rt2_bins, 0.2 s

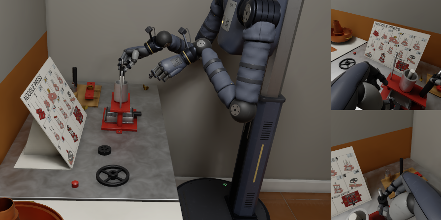R 525 -88 217, 44 53 -72, 77 -64 -1, 7, tips 15 32 124, 15 62 125, 7 45 63, -10 43 56, -22 42 51. L 393 34 239, 48 -46 -75, -70 -71 -1, 18, tips 15 -24 124, 15 -70 125, 6 -43 74, -10 -40 66, -22 -39 59. Base. Camera 525 1421 738, -12 -90 -42, -99 9 9

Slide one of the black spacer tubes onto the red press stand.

0 128 128 128 128 128 128 255 127 114 133 126 141 133 128 128 128 128 128 128 128 128 128 128 128 128 128 128 128 207 128 128 128 128 128 128 128 128 128 128 128 128 128 128 128 128 128 128
